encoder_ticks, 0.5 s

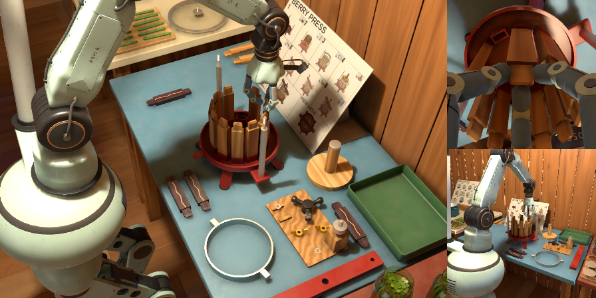R joints 4 18 102 1 51 145, 465 -31 218, 0 0 -100, -86 -51 0, 16, tips 0 -19 146, 16 11 146, -9 5 142. Torso joints 253. Base. Camera -53 -915 1136, 28 62 -73, 91 -42 -1
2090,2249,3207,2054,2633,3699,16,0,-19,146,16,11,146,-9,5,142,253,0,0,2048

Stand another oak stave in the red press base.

2090,2272,3200,2047,2619,3682,21,0,-23,146,19,12,146,-12,7,142,253,0,0,2048
